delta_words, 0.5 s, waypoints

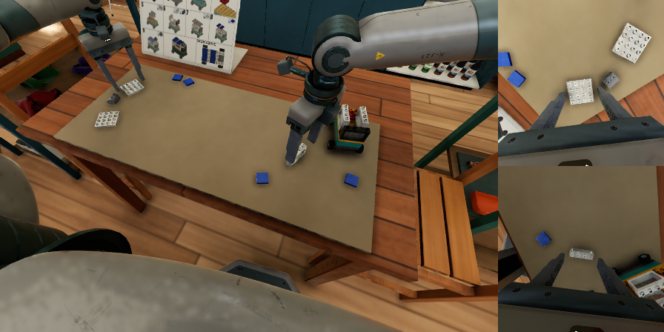R 138 440 343, 0 100 0, 71 0 70, 82. L -427 473 665, 0 100 0, -74 0 -67, 82. Base. Camera 514, 0 84 54, 100 0 0

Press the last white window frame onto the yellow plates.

R right 1 down 13 L right 1 up 1 B500500500
